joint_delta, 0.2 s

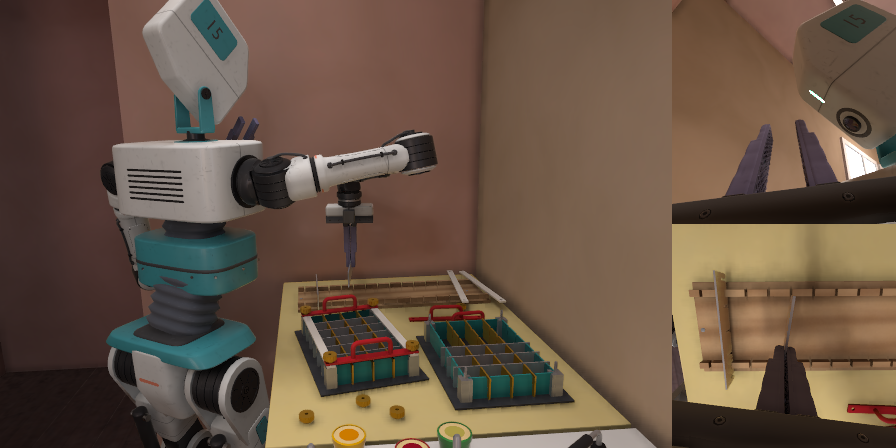R joints 108 56 -113 120 -86 77 38, 392 -237 936, 1 0 -100, 40 -91 0, 1. L joints 13 11 -31 139 -49 33 -52, 233 -26 1329, -14 -65 74, -92 36 14, 30. Torso joints 383. Base. Camera -838 -883 1347, 85 48 -21, 48 -87 -3

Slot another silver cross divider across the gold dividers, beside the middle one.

R539598475535499530523499 L499500500500500500499500 B500500500
